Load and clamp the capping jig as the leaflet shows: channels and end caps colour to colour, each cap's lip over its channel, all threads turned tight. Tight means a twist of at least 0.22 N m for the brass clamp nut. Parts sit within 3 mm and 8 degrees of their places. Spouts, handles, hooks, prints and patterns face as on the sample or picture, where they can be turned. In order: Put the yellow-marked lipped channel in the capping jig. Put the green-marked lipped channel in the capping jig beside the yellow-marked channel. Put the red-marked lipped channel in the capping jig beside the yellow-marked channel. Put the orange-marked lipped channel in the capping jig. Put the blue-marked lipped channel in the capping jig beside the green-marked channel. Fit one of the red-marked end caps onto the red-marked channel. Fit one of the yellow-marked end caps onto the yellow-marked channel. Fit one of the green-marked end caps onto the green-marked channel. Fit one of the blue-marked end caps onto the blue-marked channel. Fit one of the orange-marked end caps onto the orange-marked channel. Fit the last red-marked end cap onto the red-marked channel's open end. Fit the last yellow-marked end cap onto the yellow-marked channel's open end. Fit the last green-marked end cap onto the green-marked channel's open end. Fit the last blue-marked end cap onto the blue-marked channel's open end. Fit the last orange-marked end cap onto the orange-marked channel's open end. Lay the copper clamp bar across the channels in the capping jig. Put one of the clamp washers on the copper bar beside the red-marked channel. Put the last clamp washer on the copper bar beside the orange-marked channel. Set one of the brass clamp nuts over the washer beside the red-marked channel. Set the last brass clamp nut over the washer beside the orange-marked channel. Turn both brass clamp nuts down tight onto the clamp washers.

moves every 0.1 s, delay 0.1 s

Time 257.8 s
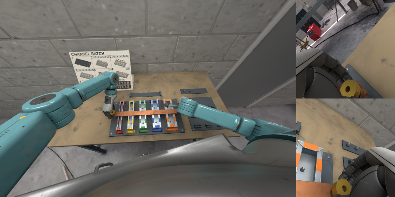C556 R550640327500600500549500587026t515524624i521565625m504566625e604590273 L443639320500600500513500599027t515477624i521434625m504435625e427566284 E485555

R501500499499486499500 L501499500500487500500i500499500
R501500499499469499500t499499500i500502500m500502500 L501500499500469500500t500502500i500498500m500498500
R500500499500452500500t499499500i500502500m500502500 L500500499500452500500t500502500i500498500m500498500
R500500499500443500500t498497500i500504500m500504500 L500500499500443500500t500503500i500497500m500496500e459507484
R500500498499442500500t498496500i500506500m500506500 L501500500500442500500i500495500m500494500
